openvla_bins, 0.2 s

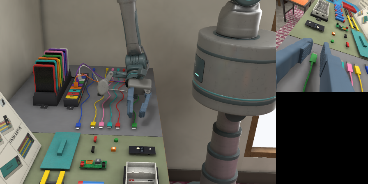R -19 70 1046, -5 74 -67, -99 -10 -4, 22. Base. Camera 539, 4 -91 -40

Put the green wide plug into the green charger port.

128 130 128 128 129 128 61 128 128 128
